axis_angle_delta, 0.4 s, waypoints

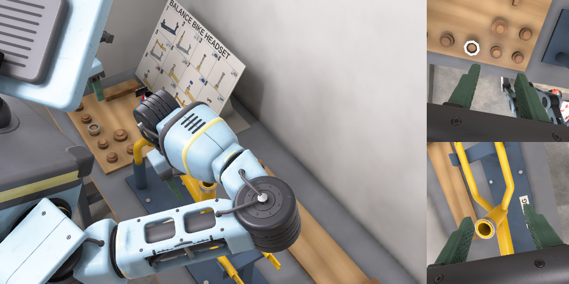R 382 -218 335, 18 -27 -95, -92 31 -26, 65. L 502 283 211, 7 -10 -99, -22 -97 9, 46. Base. Camera -160 -758 1276, 51 46 -73, 68 -73 2

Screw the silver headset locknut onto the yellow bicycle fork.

right position: 0.0 0.0 0.0
left position: 0.0 4.6 -14.4; rotation: 0.21 0.18 0.96 22.0
base: 0.0 0.0 0.0
